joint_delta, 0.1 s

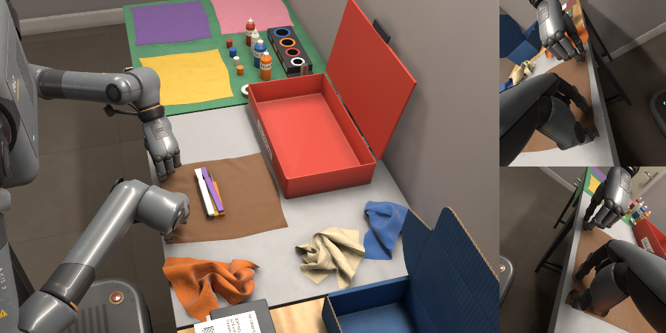R joints -9 47 -36 135 44 -61 -25, 340 -100 17, 1 0 -100, 30 95 0, 12, tips 17 27 123, 25 65 125, 6 44 75, -13 41 67. L joints -11 31 -31 131 42 -73 -36, 351 83 17, 1 0 -100, -24 97 0, 12, tips 17 -27 124, 25 -67 125, 6 -44 74, -13 -40 67. Torso joints 691. Base. Camera 300 -844 971, 20 67 -72, 96 -28 1

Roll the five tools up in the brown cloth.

R505494492495491496505495t500503500i500496500m500500500r500500500 L504496492495493500504494t500495500i500504500m500500500r500501499 B500500500
